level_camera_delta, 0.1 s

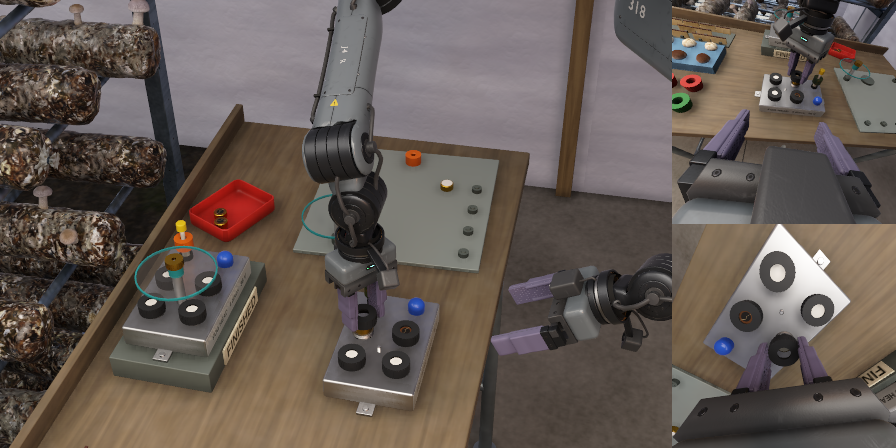R -6 1034 1116, 0 100 -1, -81 0 -58, 39. L 195 949 1005, -81 50 30, 35 0 94, 94. Base. Camera 1111, -3 61 79, 100 5 0

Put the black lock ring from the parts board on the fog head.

R500503501500500500490 L500500500 B500500500
